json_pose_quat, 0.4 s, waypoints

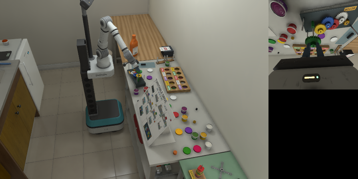R 395 -341 195, 49 6 -87, -13 99 0, 20. Base. Camera 24 -1991 1462, 14 73 -67, 98 -18 1
{"arm": {"position": [0.395, -0.341, 0.195], "rotation": [0.254, -0.062, 0.965, 0.014], "gripper": 0.020}, "base": [0.000, 0.000, 0.000]}

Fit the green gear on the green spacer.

{"arm": {"position": [0.393, -0.338, 0.174], "gripper": 0.016}}
